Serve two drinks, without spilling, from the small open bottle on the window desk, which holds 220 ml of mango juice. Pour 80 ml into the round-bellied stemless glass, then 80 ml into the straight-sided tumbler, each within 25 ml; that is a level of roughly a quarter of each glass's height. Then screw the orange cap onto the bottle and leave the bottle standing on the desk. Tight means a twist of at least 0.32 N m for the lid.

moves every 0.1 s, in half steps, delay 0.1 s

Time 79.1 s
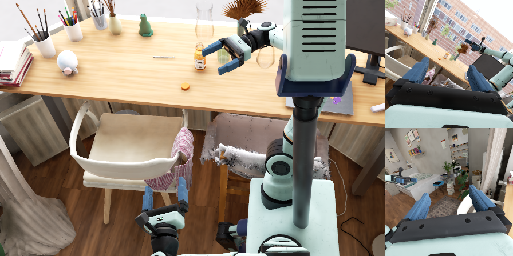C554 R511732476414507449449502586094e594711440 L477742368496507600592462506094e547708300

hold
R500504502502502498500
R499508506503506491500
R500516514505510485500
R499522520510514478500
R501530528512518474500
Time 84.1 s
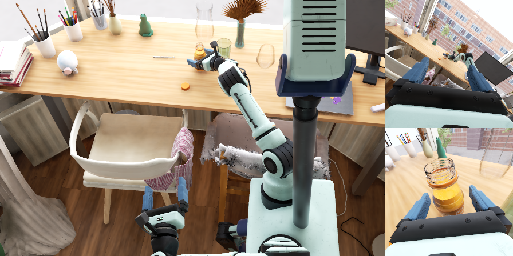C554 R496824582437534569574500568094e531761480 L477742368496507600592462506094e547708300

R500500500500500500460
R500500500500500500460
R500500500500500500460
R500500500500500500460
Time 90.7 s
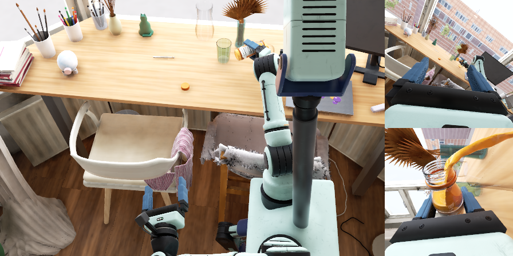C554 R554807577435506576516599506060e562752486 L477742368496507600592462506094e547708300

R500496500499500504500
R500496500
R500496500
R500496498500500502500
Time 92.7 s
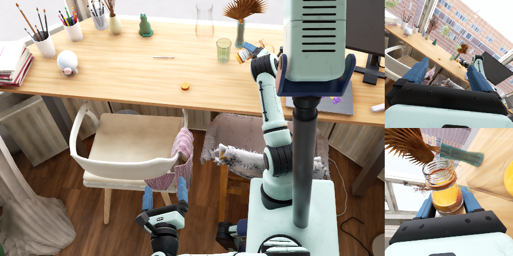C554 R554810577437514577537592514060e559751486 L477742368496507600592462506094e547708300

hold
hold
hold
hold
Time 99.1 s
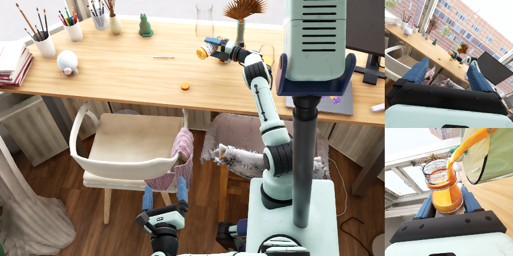C554 R507803577409500542500600499060e554763489 L477742368496507600592462506094e547708300

hold
hold
hold
hold
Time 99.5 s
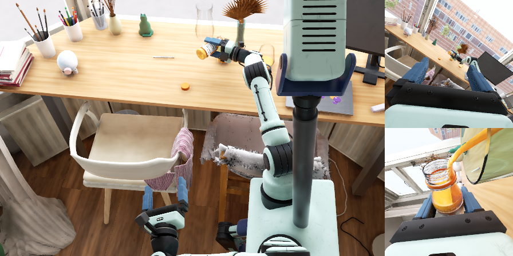C554 R507803577409500542500600499060e554763489 L477742368496507600592462506094e547708300

hold
R500502498506500497500
R500508498510500490500e489502498
R500514498516500485500
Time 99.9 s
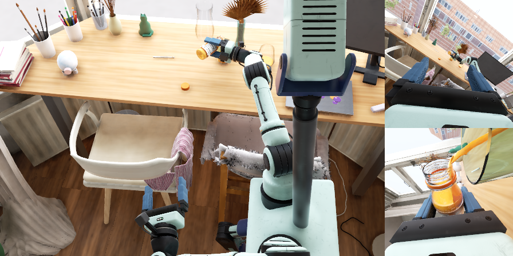C554 R507804577409500542501600501060e554763489 L477742368496507600592462506094e547708300

R498516498519500480500
R500516500521500478500
R500516500523500478500
R502516500523500478500
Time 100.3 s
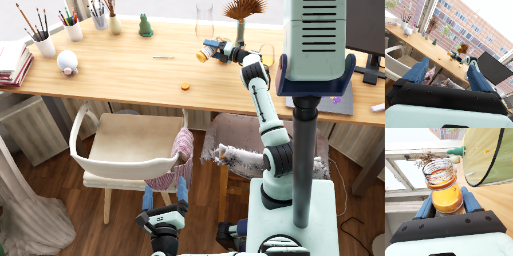C554 R507807577410506543513598513060e552764489 L477742368496507600592462506094e547708300

R502514500521500478500
R500508500514500485500
hold
hold
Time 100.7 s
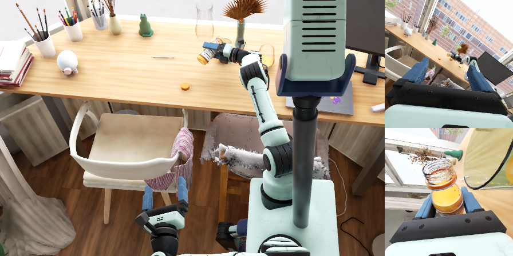C554 R507809577411511544524594524060e551763488 L477742368496507600592462506094e547708300

hold
R500498500500500500500
hold
hold
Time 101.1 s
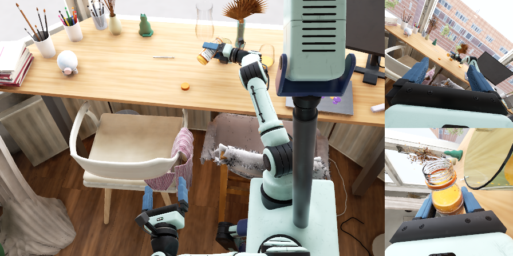C554 R507809577411512544524594524060e550763488 L477742368496507600592462506094e547708300

hold
hold
R495494485502500500500 L500510512500502502486
R489490471506498499500 L499520527501504506500
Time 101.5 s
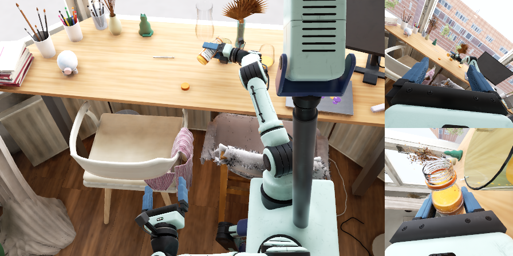C554 R507809577411512544524594524060e550763488 L477743368496507600592462506094e547708300

R480484455514496498500 L498536545502508510500
R474482446524494496500 L496548558500508510500
R468480431534490494500 L496558572500508512500
R463480417539488493500e473456472 L496564580500508512500
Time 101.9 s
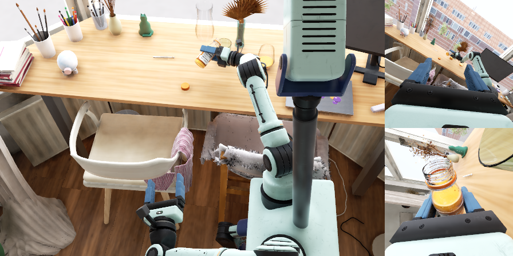C554 R504807569410509543525591534060e548757486 L476749377500506600595467502080e541709301

R459482404541486491500e470454469 L494570584500508512500
R456482396541484491500 L492572585500508510500
R453484390541482489500 L492570585502508510500
R450484385541480489500 L493570587502508510500
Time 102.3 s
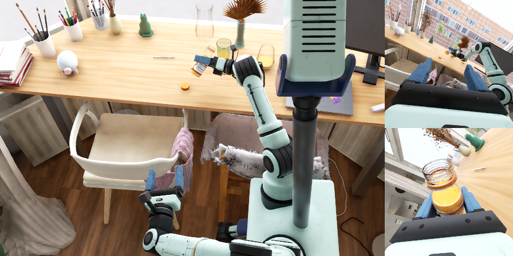C554 R497804552407504537526578557060e543748480 L475761391505506600597474497080e527712304

R449486379539480489500 L495570586500506510500
R448488377539478489500 L495570586499506508500
R450490375536478488500 L494570584499506508500
R450492375536476486500 L495570586499506508500
